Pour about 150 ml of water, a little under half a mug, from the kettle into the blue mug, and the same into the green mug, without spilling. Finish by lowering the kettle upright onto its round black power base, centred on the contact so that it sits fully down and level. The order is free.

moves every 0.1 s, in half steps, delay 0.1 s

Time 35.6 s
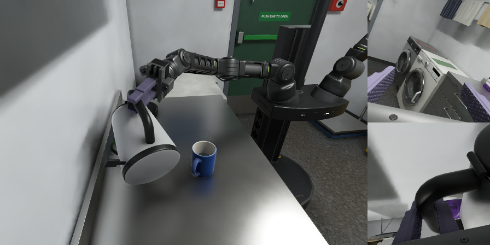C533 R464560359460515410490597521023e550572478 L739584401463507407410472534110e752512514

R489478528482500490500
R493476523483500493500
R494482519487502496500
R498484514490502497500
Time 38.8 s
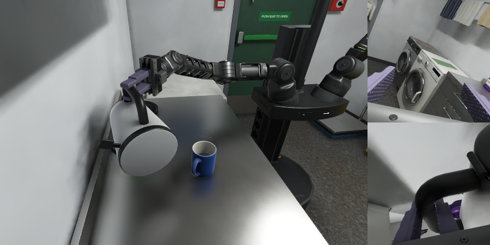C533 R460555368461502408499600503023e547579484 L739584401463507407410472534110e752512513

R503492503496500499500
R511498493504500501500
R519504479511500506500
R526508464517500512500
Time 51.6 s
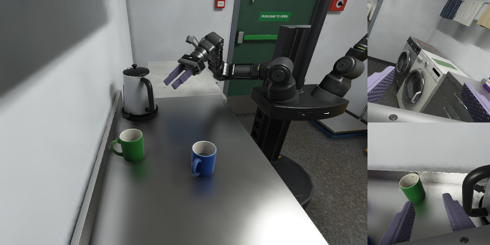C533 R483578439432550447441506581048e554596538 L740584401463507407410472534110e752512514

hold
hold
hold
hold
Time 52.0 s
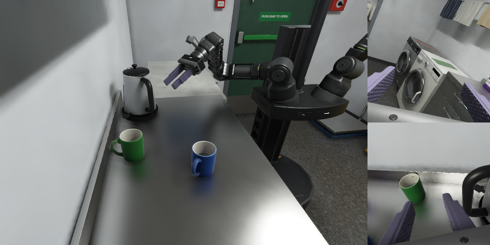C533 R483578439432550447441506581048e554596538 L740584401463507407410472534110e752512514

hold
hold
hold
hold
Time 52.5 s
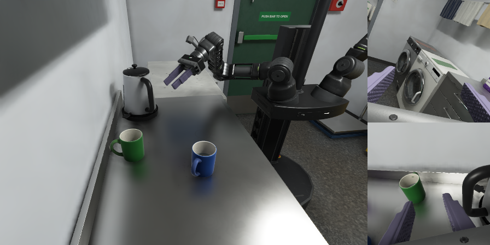C533 R483578439432550447441506581048e554596538 L740584401463507407410472534110e752512514

done
